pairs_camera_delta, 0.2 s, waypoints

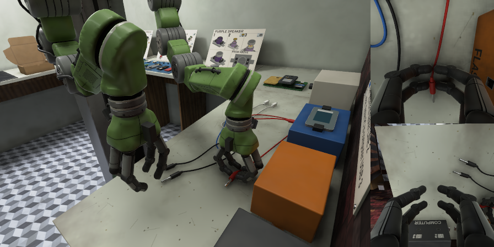R -85 107 409, 7 87 49, 63 -42 66, 21, tips 18 -19 147, 18 19 147, -18 19 147, -18 -19 147. L 144 139 545, 10 89 45, 71 25 -66, 2, tips 18 10 130, 18 -8 131, -18 -13 131, -18 14 131. Base. Camera 1244, -7 -87 -48

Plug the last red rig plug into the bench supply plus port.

R: position x=+0 y=+0 z=+0 grip=-1 thumb thumb_x=+0 thumb_y=+0 thumb_z=+0 index index_x=+0 index_y=+0 index_z=+0 middle middle_x=+0 middle_y=+0 middle_z=+0 ring ring_x=+0 ring_y=+0 ring_z=+0 | L: position x=-2 y=+1 z=+3 rotation rx=+2.3 ry=-1.1 rz=+1.8 grip=-2 thumb thumb_x=+0 thumb_y=-3 thumb_z=+1 index index_x=+0 index_y=+5 index_z=+0 middle middle_x=+0 middle_y=+0 middle_z=+0 ring ring_x=+0 ring_y=-1 ring_z=+0 | base forward=+0 left=+0 turn_left=+0.0
